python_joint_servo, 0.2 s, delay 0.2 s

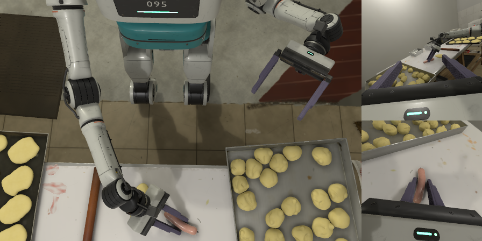R joints 56 -2 -33 45 -125 59 -42, 685 65 818, 36 63 -69, 87 -50 -1, 33. L joints -27 14 60 136 110 -73 120, 344 322 1019, 81 -58 -7, -58 -80 -18, 128. Torso joints 315. Camera 575 64 1766, -23 0 -97, -2 100 0
right.servo_j([0.979, -0.043, -0.582, 0.789, -2.175, 1.027, -0.726])
right.gripper.move(0.033)
left.servo_j([-0.469, 0.248, 1.047, 2.379, 1.924, -1.276, 2.095])
left.gripper.move(0.128)
torso.move(0.315)

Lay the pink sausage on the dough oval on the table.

right.servo_j([0.978, -0.043, -0.582, 0.787, -2.174, 1.025, -0.728])
right.gripper.move(0.016)
